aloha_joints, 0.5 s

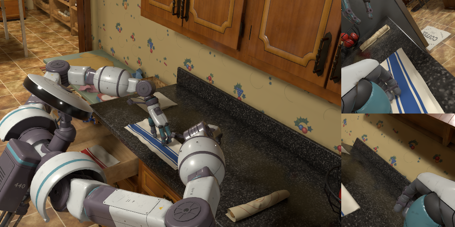R joints 6 110 42 130 73 -39 46, 668 -234 1079, 32 14 -94, 85 39 35, 40, tips 21 28 153, 30 88 155, 6 88 155. L joints -43 125 81 108 117 -55 -46, 695 133 931, 12 -2 -99, -1 100 -2, 57, tips 21 -19 153, 30 -98 155, 6 -96 155. Torso joints 300. Base. Camera -306 -1171 1957, 55 68 -47, 79 -60 6
[-0.751, 2.184, 1.406, 1.892, 2.046, -0.956, -0.799, 0.48, 0.021, -0.019, 0.153, 0.030, -0.098, 0.155, 0.006, -0.096, 0.155, 0.110, 1.916, 0.731, 2.276, 1.276, -0.687, 0.802, 0.33, 0.021, 0.028, 0.153, 0.030, 0.088, 0.155, 0.006, 0.088, 0.155, 0.300, 0.000, 0.000, 0.000]

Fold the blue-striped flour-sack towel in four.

[-0.752, 2.185, 1.400, 1.893, 2.039, -0.957, -0.796, 0.36, 0.021, -0.026, 0.153, 0.030, -0.090, 0.155, 0.006, -0.084, 0.155, 0.109, 1.917, 0.731, 2.274, 1.276, -0.686, 0.802, 0.34, 0.022, 0.028, 0.153, 0.030, 0.088, 0.155, 0.006, 0.088, 0.155, 0.300, 0.000, 0.000, 0.000]
